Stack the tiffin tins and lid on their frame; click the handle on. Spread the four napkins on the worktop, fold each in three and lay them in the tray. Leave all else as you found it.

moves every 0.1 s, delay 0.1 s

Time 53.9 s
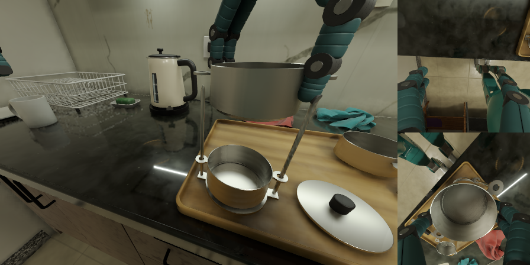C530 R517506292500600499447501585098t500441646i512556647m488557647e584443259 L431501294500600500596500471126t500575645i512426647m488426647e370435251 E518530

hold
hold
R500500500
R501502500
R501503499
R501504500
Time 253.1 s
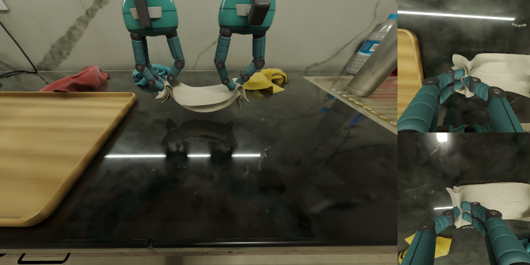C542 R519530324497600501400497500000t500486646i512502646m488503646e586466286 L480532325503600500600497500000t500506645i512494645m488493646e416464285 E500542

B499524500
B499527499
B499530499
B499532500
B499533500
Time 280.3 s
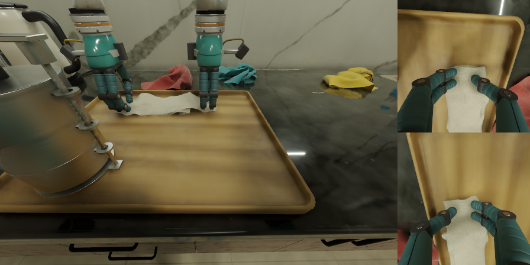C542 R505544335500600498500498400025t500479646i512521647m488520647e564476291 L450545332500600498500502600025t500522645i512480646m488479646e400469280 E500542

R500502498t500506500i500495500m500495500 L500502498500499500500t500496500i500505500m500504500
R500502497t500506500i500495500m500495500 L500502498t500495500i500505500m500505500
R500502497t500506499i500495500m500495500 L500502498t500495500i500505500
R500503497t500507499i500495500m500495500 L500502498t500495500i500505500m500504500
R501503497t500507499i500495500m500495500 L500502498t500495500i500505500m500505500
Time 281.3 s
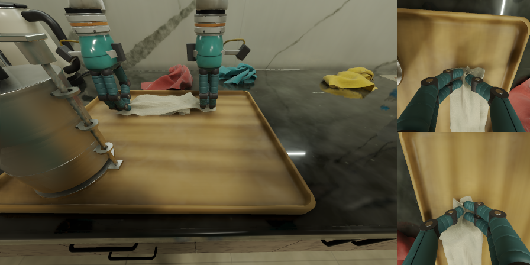C542 R505544332500600498500498400000t500491646i512508647m488507647e566476291 L450545329500600498499502600003t500511647i512492647m488491646e398468279 E500542

Ri500494500m500494500 Li500506500m500505500
Rt500503498i500499499m500498499 Li500506500m500505500
Rt500512495i500494496m500493496 Lm500505500
Rt500520490i500488493m500488493 Lt500492497i500504498m500503498
R500503499t500525487i500484491m500483491 L499503500t500483493i500510495m500509495
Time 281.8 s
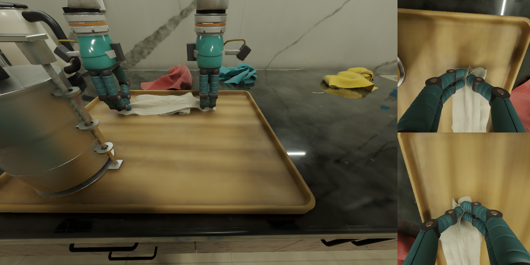C542 R505544331500600499500499400000t500491646i512504647m488505647e566476291 L450545329500600498499502600001t500514647i512496648m488496647e398468279 E500542

Ri500484492 Lt500476488i500516491m500514492
Lt500474487i500518491m500516492
Rt500522488 Lt500475487
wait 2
R500499499 L500499499
R500494498 L499494499
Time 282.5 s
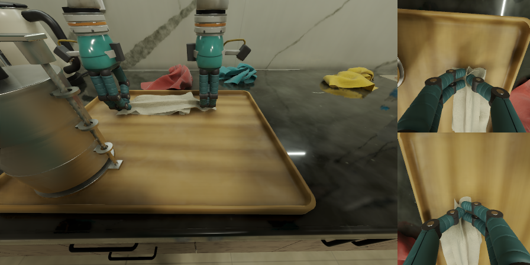C542 R505544331500600498500498400000t500494645i512504646m488504646e566476290 L450545329500600498499502600000t500513646i512496647m488497646e398468279 E500542

R500487498 L499487500501500500500
R500482499501499500500 L499482500
R500482498 L500482500
R500483498 L500483500500501500500
R500486499 L499486500
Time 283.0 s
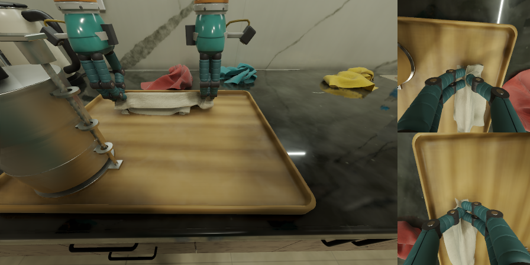C542 R505536330500600499501499400000t500494645i512504646m488503646e568472291 L450537329500600499499501600000t500512646i512495647m488497646e397464278 E500542

R500490499500500500500 L499490500
R500496499 L500495500
hold
R500501500
hold
R500500500
R500497500 L500497500
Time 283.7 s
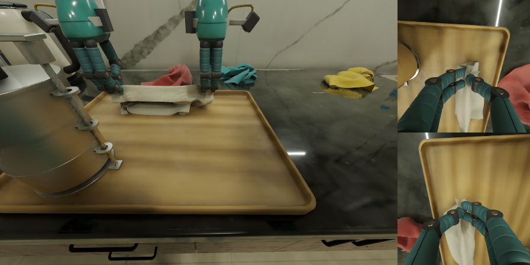C542 R506532330500600499501499400000t500494645i512504646m488503646e569470291 L449533329500600499500501600000t500512646i512495647m488497646e396462278 E500542

R500493500 L499493500501500500500
R499488500 L499488500
R499484500 L499484499
R499479499 L498480499
R497476499501501501500 L497477499
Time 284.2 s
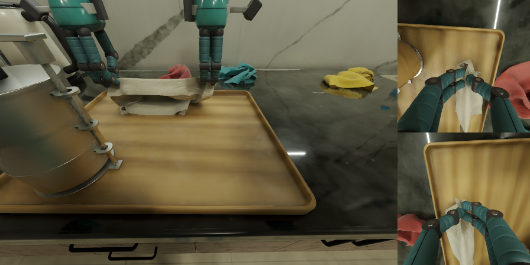C542 R505527330500600499501499400000t500494645i512504646m488503646e568467291 L449527328500600500500500600000t500512646i512495647m488497646e395459277 E500542

R496475497 L495476498
R494476496500500500500 L493476497500499501500
R491477494e493484500 L491477495
R489478493 L489478494
R488478492 L487478494
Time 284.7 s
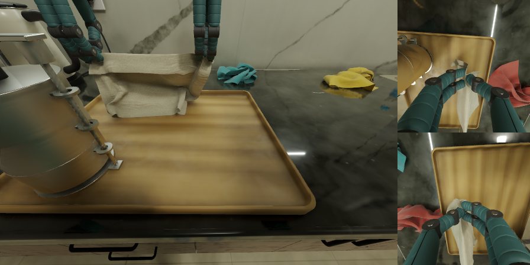C542 R502513328500600500501500400000t500494645i512504646m488503646e567460291 L446514327500600500499500600000t500512646i512495647m488497646e392453274 E500542

R488480491 L486480493
R489482493 L489482494
R491485494 L491485495
R493489495 L493490496
R495492497 L495493498
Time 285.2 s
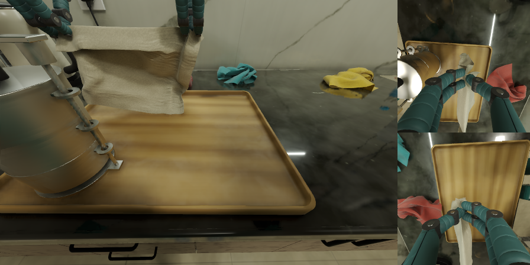C542 R496503324500600500501500400000t500494645i512504646m488503646e563454291 L440504324500600501499499600000t500512646i512495647m488497646e388448269 E500542

L497496499
R500499500
hold
hold
hold
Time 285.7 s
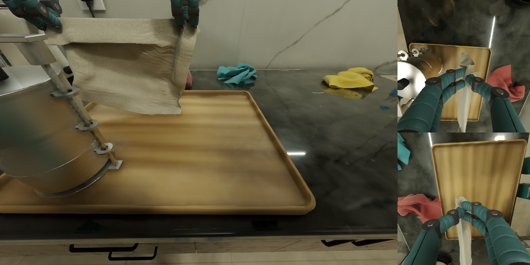C542 R495501323500600500501500400000t500494645i512504646m488503646e562453291 L438502323500600500499500600000t500512646i512495647m488497646e387447268 E500542

hold
hold
hold
hold
hold
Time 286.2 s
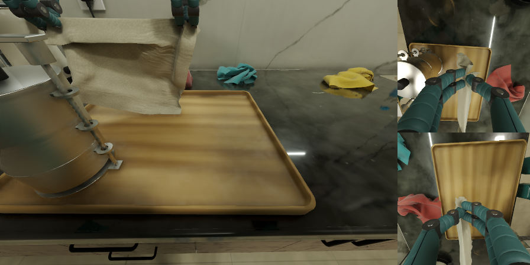C542 R495501323500600500501500400000t500494645i512504646m488503646e562453291 L438502323500600500499500600000t500512646i512495647m488497646e387447268 E500542

hold
hold
hold
hold
hold
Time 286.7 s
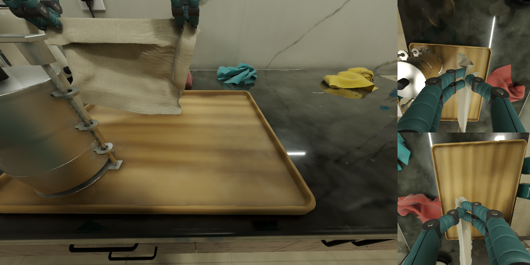C542 R495501323500600500501500400000t500494645i512504646m488503646e562453291 L438502323500600500499500600000t500512646i512495647m488497646e387447268 E500542

hold
hold
hold
hold
hold
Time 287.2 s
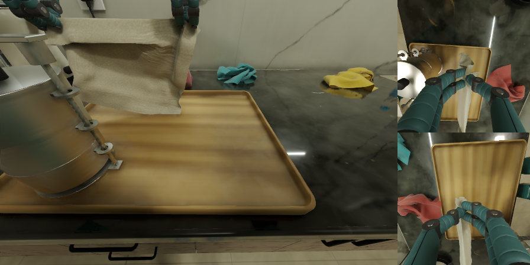C542 R495501323500600500501500400000t500494645i512504646m488503646e562453291 L438502323500600500499500600000t500512646i512495647m488497646e387447268 E500542

hold
hold
R501499500 L500499500
R502495500 L502497500500501500500
R503491500 L505494500
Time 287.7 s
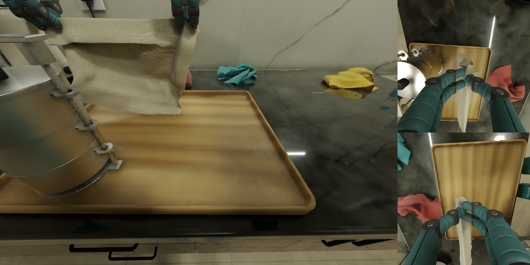C542 R495501323500600500501500400000t500494645i512504646m488503646e562453291 L438502323500600500499500600000t500512646i512495647m488497646e387447268 E500542

R504486500 L510492500
R506481500 L513490499
R510478500 L518491498
R514478499 L522493497
R519482497e517483496 L524495496
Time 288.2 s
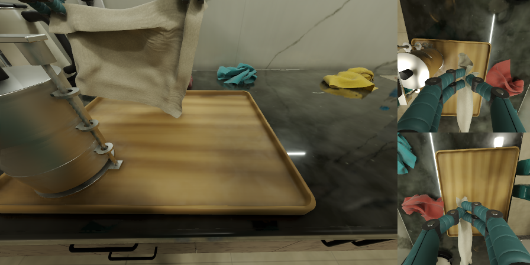C542 R498492323500600500501500400000t500494645i512504646m488503646e564449290 L444497323500600500500500600000t500512646i512495647m488497646e390446271 E500542

R523487496e523481494 L526497495
R527492495e526489494 L526499495
R530495494 L526500495
R531497494 L526500495e516496509
R530497495 L526500495e516496509
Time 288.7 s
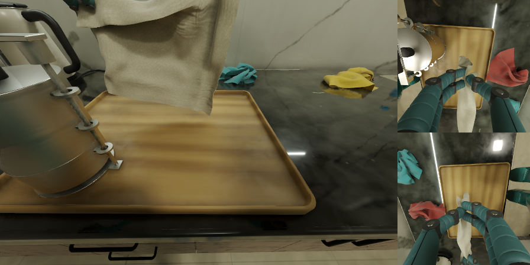C542 R512485321500600500501500400000t500494645i512504646m488503646e577443288 L458496320500600500499500600000t500512646i512495647m488497646e398444277 E500542

R527497496 L523499496e514497508
R522499496 L518500497
R516498497 L513499498
R511498498 L509499498
R506499499
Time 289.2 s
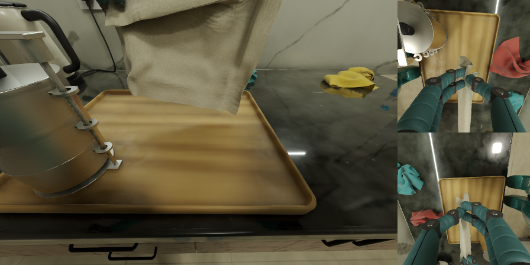C542 R525484319500600500501500400000t500494645i512504646m488503646e589443284 L470495318500600501500499600000t500512646i512495647m488497646e405443281 E500542

L501500500
hold
hold
hold
hold
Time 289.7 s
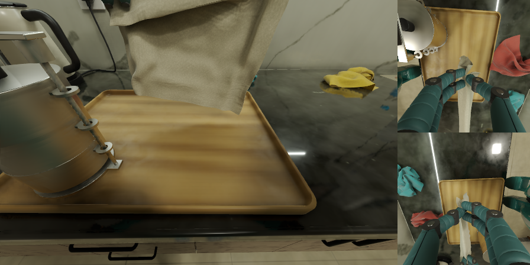C542 R527483318500600500501500400000t500494645i512504646m488503646e590443283 L471495318500600501500499600000t500512646i512495647m488497646e406443281 E500542

hold
L499500500
hold
hold
hold
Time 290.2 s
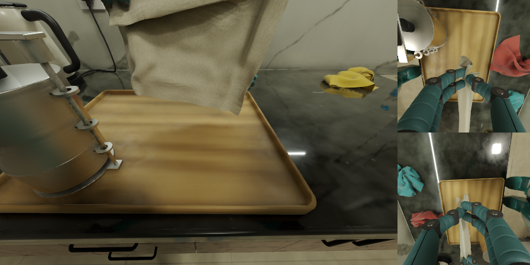C542 R527483318500600500501500400000t500494645i512504646m488503646e590443283 L471495318500600501500499600000t500512646i512495647m488497646e406443281 E500542

hold
hold
B500499500
B500497500
B500493500
B500489500
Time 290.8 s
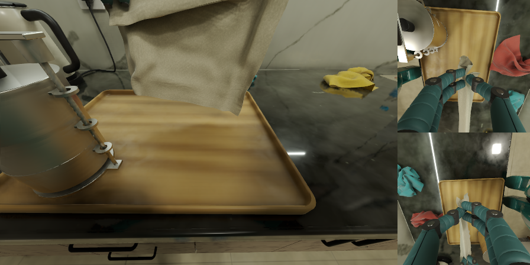C542 R527483318500600500501500400000t500494645i512504646m488503646e591443283 L471495318500600500500500600000t500512646i512495647m488497646e407443281 E500542

B500486500
B500483500
B500479500
B500476500
B500473500
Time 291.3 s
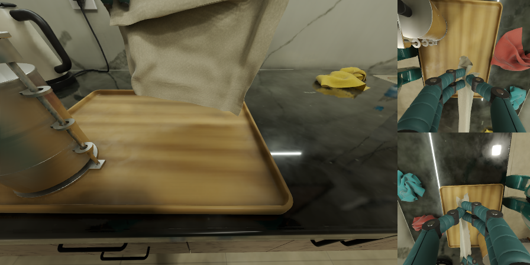C542 R526482314500600500501500400000t500494645i512504646m488503646e589441279 L470493314500600501500499600000t500512646i512495647m488497646e405441277 E500542

B499471500
B499469500
R500500499 B500467500
B500465500
L501500501 B500463500
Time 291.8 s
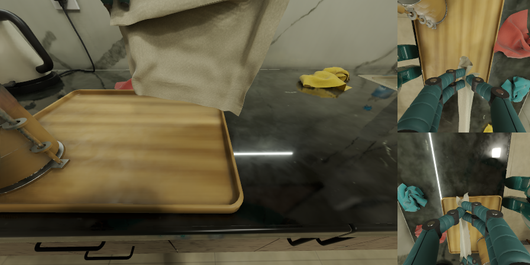C542 R533485318500600500499500400000t500494645i512504646m488503646e597444282 L478496318500600501501499600000t500512646i512495647m488497646e413444282 E500542

B500462500
B500462500
B500462500
B500463500
B499463500
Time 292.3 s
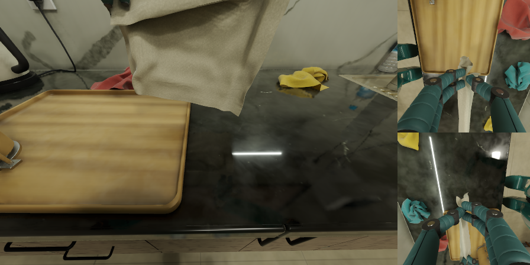C541 R529483315500600500500500400000t500494645i512504646m488503646e592442279 L473494315500600501500499600000t500512646i512495647m488497646e408442279 E500542

B499464500
B500465501
B500467501
B500469500
B500471500
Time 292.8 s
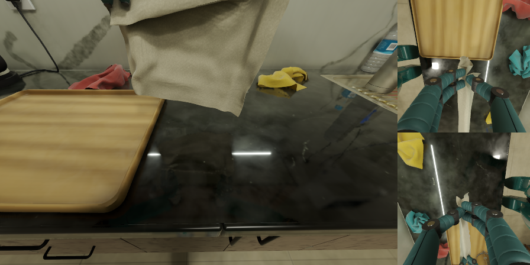C542 R524489314500600500501500400000t500494645i512504646m488503646e588448280 L469500314500600501499499600000t500512646i512495647m488497646e404448276 E500542

B500473500
B500476500
B500480500
B500483500
B500486500
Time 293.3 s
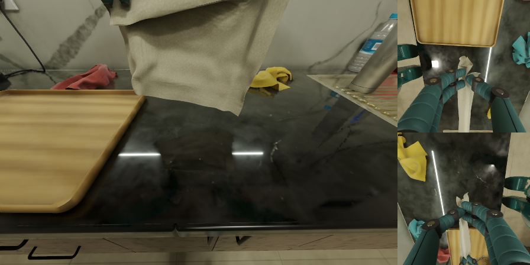C542 R527484313500600500501500400000t500494645i512504646m488503646e591443278 L472495312500600501499499600000t500512646i512495647m488497646e407443275 E500542

B500490500
B500494500
B500497500
hold
hold
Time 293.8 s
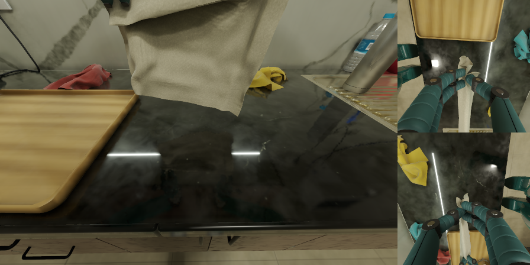C542 R528482314500600500500500400000t500494645i512504646m488503646e591441278 L472493314500600501500499600000t500512646i512495647m488497646e407441277 E500542

hold
hold
hold
hold
hold
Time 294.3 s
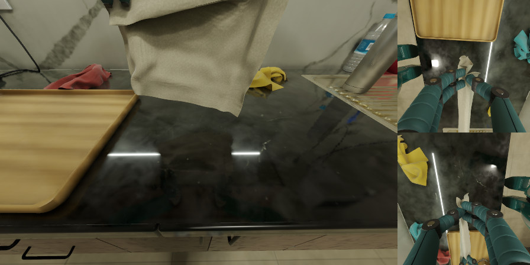C542 R528482314500600500500500400000t500494645i512504646m488503646e591441278 L472493314500600501500499600000t500512646i512495647m488497646e407441277 E500542

hold
hold
R499500496 L499501497
R498500492 L498502493
R496500487 L497502489
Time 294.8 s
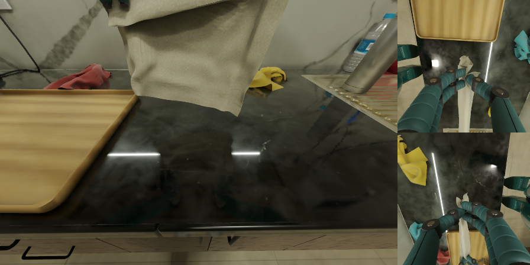C542 R528482312500600500500500400000t500494645i512504646m488503646e591441278 L472493313500600501500499600000t500512646i512495647m488497646e407441277 E500542

R495500482 L497503486
R494501478 L496504482
R492501475 L495504479
R491500473 L495504478
R492500473 L495505478
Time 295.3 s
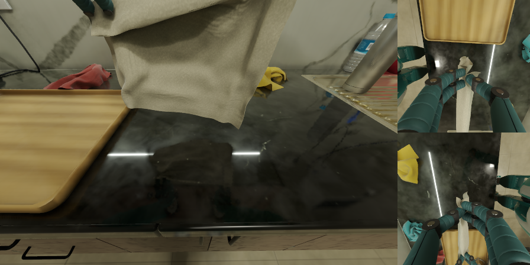C542 R524482301500600500500500400000t500494645i512504646m488503646e593441277 L470495304500600501500499600000t500512646i512495647m488497646e402441274 E500542

R493500473 L495505478499500500500
R492501473e499494499 L495505478
R492502476 L495505478
R494505480 L494505478
R496511489 L495506479
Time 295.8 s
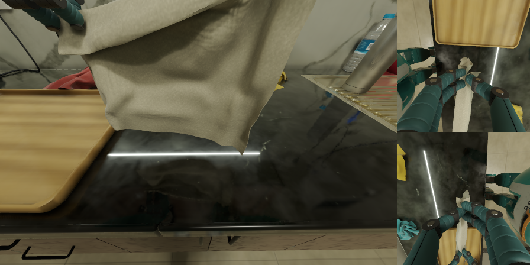C542 R520483287500600500500500400000t500494645i512504646m488503646e592438277 L467498291500600500501500600000t500512646i512495647m488497646e396441271 E500542

R499518499 L496508482
R502522508 L497511489
R504523513 L499514496
R505522516 L501517502
R507520518 L502519507
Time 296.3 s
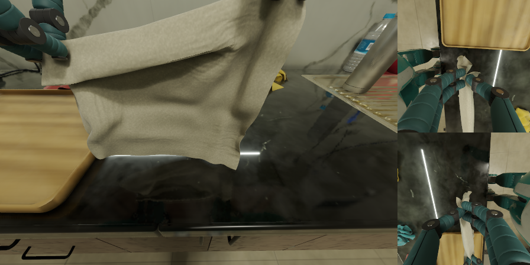C542 R520493289500600500500500400000t500494645i512504646m488503646e593444278 L466504285500600500500500600000t500512646i512495647m488497646e392443269 E500542

R508519520499500500500 L504519510
R509519520 L505518512499500500500
R509519520 L505518514
R509518520 L506516515e509507507
R509518520500500500500 L507516515e510506507
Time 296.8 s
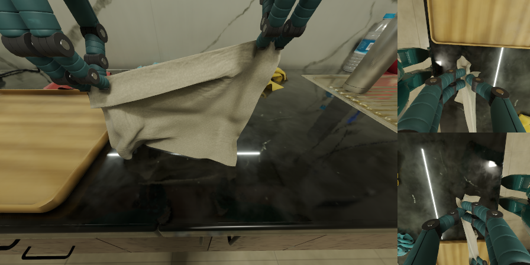C542 R524504299500600498500498400000t500494645i512504646m488503646e595451278 L468514291500600499501501600000t500512646i512495647m488497646e396449272 E500542

R509518520 L507515516500500500500
R507519521 L506516516499500500500
R504519521499500500500 L506516517
R503519521 L505515517
R503519521 L504515517499500500500
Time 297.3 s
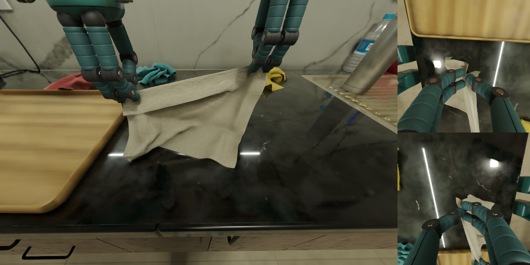C542 R527514309499600497500497400000t500494645i512504646m488503646e595458279 L472522299500600498501502600000t500512646i512495647m488497646e402454277 E500542

R503518521500500500500 L503515518
R502518521e491506505 L503514518
R502519521 L503514518499499500500
R502519521499500500500 L503514518
R502518521 L503513519
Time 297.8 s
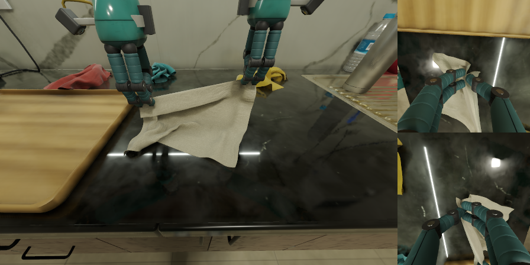C542 R529525322499600496500496400000t500494645i512504646m488503646e591462281 L474531310500600496500504600000t500512646i512495647m488497646e407460280 E500542

R502519521 L502514519500500500500
R502519521 L502514518499500500500
R502518521500500500500 L502514519
R502517521 L502513519
R502517521 L502512519
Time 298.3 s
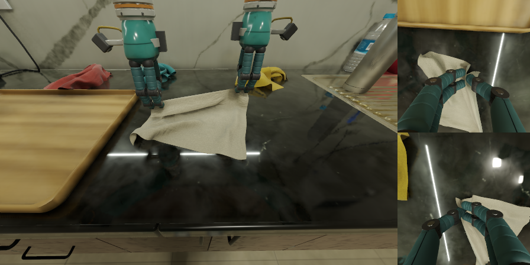C542 R530535334499600495500495400000t500494645i512504646m488503646e583468283 L475539320500600494500506600000t500512646i512495647m488497646e414465283 E500542

R502515519 L501510518
R502512516500500499500 L501508515
R501509512 L501506511
R500506508 L500504507500500499500
R501503504 L500502503
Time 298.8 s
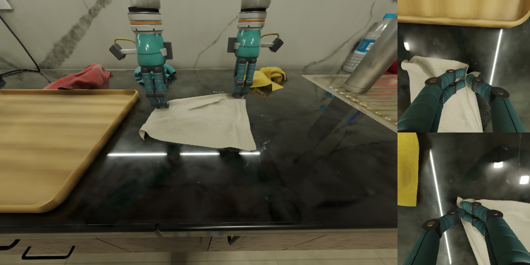C542 R531542343500600494500494400000t500494645i512504646m488503646e573473285 L476543328500600494500506600000t500512646i512495647m488497646e420469284 E500542

hold
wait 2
R500501500
L499501500
hold
L500501500
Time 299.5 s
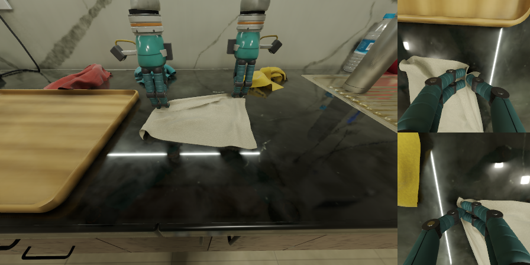C542 R531543343500600495500495400000t500494645i512504646m488503646e572473285 L476544329500600494500506600000t500512646i512495647m488497646e420469284 E500542

R501501501
hold
R500501500
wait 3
R500500501t500518490i500487494m500488494 L500501501t500479489i500515492m500512494
R500500502t500504496i500499498m500500498 L500501503t500491494i500503496m500500497
R500500503t500489499i500513500m500514500 L499501504t500505498i500488499m500486500
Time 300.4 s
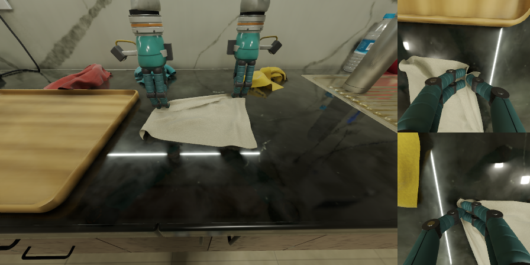C542 R531543343500600495500495400000t500494645i512504646m488503646e572473285 L476544329500600494500506600000t500512646i512495647m488497646e420469284 E500542

R500500504t500483500i500518501m500518501 L499500504t500511500i500483500m500481501
R500500504t500481501i500519501m500519501 L500500504t500513501i500482501m500481502
R499500503t500490501i500511501m500510501 L501499504t500508501i500490501m500489501
R500500503i500504500m500504500 L501499504m500496500
R500500503 L501500503
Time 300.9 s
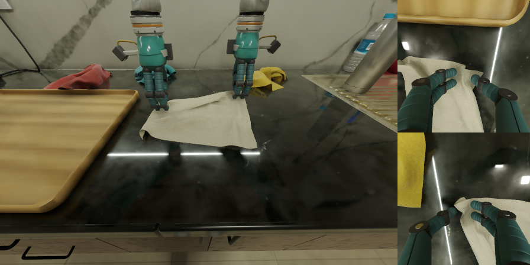C542 R531543345500600495500495400026t500477645i512521646m488521646e570473285 L476544330500600494500506600026t500522646i512479647m488479647e422469285 E500542

R500500503t500501500m500499500 L500500503m500501500
R499501503 L500501504i500501500
R499501502 L500501503
R500502501 L500502501
hold
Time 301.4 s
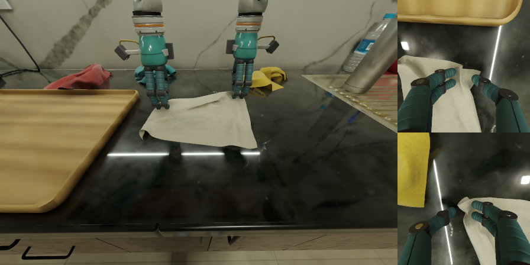C542 R531544347500600495500495400028t500477645i512522646m488522646e567474286 L476544332500600494500506600028t500523646i512478647m488478647e423470285 E500542

L500501500
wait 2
R500495499501501500500
R500489498502501500500
R499484496503500500500
R497482492503500500500 L500501500499500500500
